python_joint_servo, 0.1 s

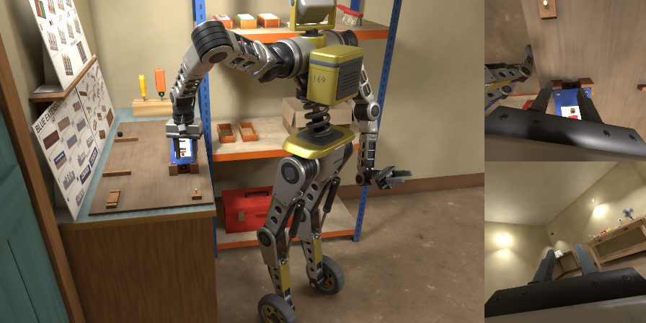R joints -21 21 -79 38 96 -102 28, -292 -202 781, -84 22 49, 12 97 -22, 40. L joints 35 120 -75 132 -94 48 -35, 191 445 929, 1 0 -100, 80 61 1, 47. Torso joints 467. Base. Camera -746 1095 1504, 63 -62 -47, -70 -72 -1
right.servo_j([-0.361, 0.362, -1.376, 0.659, 1.679, -1.780, 0.483])
right.gripper.move(0.040)
left.servo_j([0.612, 2.091, -1.300, 2.300, -1.639, 0.831, -0.619])
left.gripper.move(0.047)
torso.move(0.467)
base.move(0.000, 0.000, 0.000)

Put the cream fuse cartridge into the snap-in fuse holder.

right.servo_j([-0.362, 0.365, -1.375, 0.666, 1.680, -1.779, 0.486])
left.servo_j([0.611, 2.229, -1.471, 2.292, -1.587, 0.685, -1.011])
left.gripper.move(0.023)
